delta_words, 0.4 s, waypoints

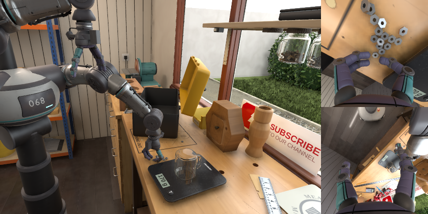R -183 104 510, 0 100 0, 46 0 89, 83, tips 0 -50 96, 8 49 97, -8 49 97. L -15 459 613, 0 100 0, 82 0 -57, 13, tips 0 13 84, 8 -12 85, -8 -12 84. Camera 462, 1 37 93, 100 -3 0

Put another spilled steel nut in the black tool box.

R right 0 L down 4 close 4t500497500i500504500m500503500
